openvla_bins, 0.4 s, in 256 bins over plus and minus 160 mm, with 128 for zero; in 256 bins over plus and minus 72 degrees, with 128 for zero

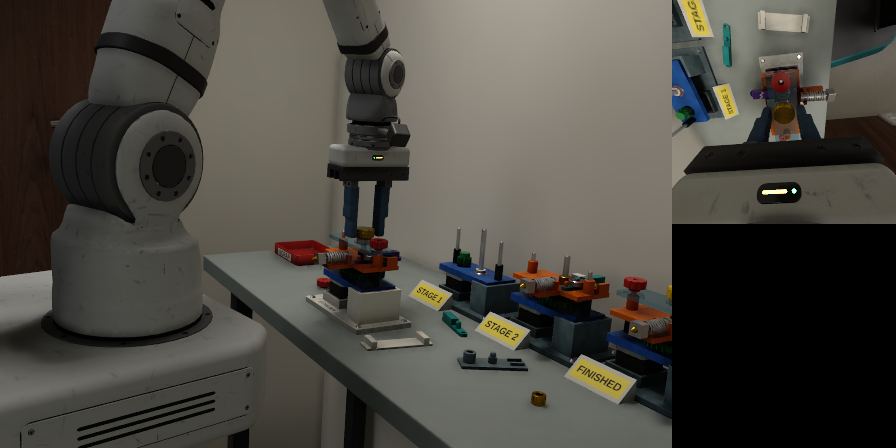R 42 6 1058, -6 98 19, -89 4 -46, 36. Base. Camera 349, 5 -98 -20

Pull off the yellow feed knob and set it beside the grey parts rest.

128 128 128 128 128 128 0 128 128 128
